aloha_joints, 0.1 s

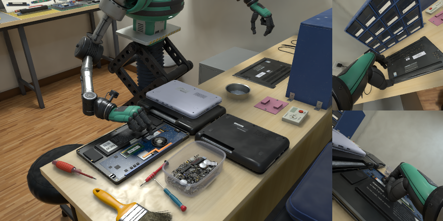R joints -23 23 44 89 119 -53 -92, 365 -519 26, 65 14 -74, 73 16 67, 0, tips 21 44 80, 17 47 124, 6 44 75, -10 40 66, -23 39 59. L joints 34 92 -38 137 50 -56 58, 425 287 161, 3 1 -100, -100 1 -3, 40, tips 15 -20 124, 23 -74 125, 6 -74 125, -10 -40 66, -21 -39 60. Torso joints 240. Base. Camera 871 -1137 584, -50 70 -51, 82 57 -2
[0.591, 1.614, -0.671, 2.386, 0.874, -0.976, 1.015, 0.41, 0.015, -0.020, 0.124, 0.023, -0.074, 0.125, 0.006, -0.074, 0.125, -0.010, -0.040, 0.066, -0.021, -0.039, 0.060, -0.398, 0.401, 0.770, 1.548, 2.081, -0.918, -1.608, 0.00, 0.021, 0.044, 0.080, 0.017, 0.047, 0.124, 0.006, 0.044, 0.075, -0.010, 0.040, 0.066, -0.023, 0.039, 0.059, 0.240, 0.000, 0.000, 0.000]

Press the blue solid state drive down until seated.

[0.591, 1.614, -0.671, 2.386, 0.874, -0.976, 1.015, 0.42, 0.015, -0.019, 0.124, 0.023, -0.074, 0.126, 0.006, -0.075, 0.125, -0.010, -0.040, 0.066, -0.021, -0.039, 0.060, -0.398, 0.401, 0.768, 1.546, 2.078, -0.916, -1.607, 0.00, 0.021, 0.044, 0.081, 0.018, 0.048, 0.124, 0.006, 0.044, 0.075, -0.010, 0.040, 0.066, -0.023, 0.039, 0.059, 0.240, 0.000, 0.000, 0.000]
